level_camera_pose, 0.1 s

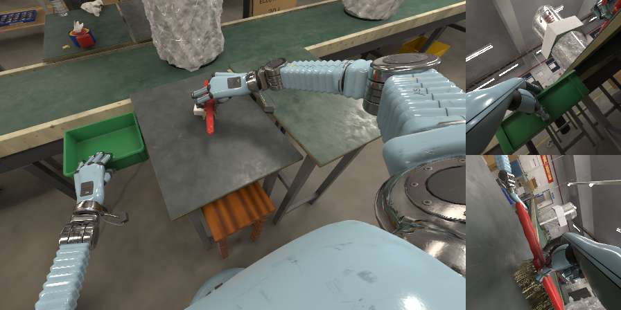R -78 456 542, -31 85 42, -95 -24 -22, 32, tips 17 66 127, 26 114 128, 6 114 128, -10 65 57, -22 62 50. L -413 578 355, -9 81 58, 20 58 -79, 0, tips 17 -79 124, 25 -97 128, 6 -95 126, -11 -93 122, -28 -97 106. Camera 1299, 0 82 58, 100 0 0
R480614386469585542405476478032t500500500i500500500m500500500r500500500l500500500 L397645339491581558520558421000t500500500i500500500m500500500r500500500l500500500

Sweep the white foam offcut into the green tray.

R471613382468585542406476477017t500515497i498486497m500486495l501500500 L397644339491581558520559422000t500491497i498510496m500501499l501503499
